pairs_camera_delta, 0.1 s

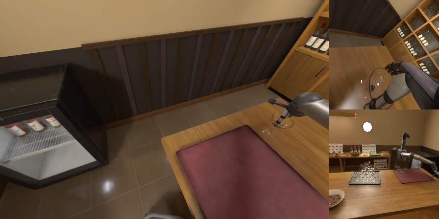R 558 46 611, 0 69 72, 77 -46 43, 81, tips 13 -14 102, 18 93 101, 3 93 102, -11 94 99. Base. Camera 1500, 0 -69 -72

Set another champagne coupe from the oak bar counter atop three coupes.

position x=+0 y=+0 z=+0 rotation rx=+0.1 ry=+0.0 rz=+0.0 thumb thumb_x=-3 thumb_y=+11 thumb_z=+3 index index_x=+0 index_y=-5 index_z=+2 middle middle_x=+0 middle_y=-5 middle_z=+1 ring ring_x=+0 ring_y=-5 ring_z=+2 | base forward=+0 left=+0 turn_left=+0.0
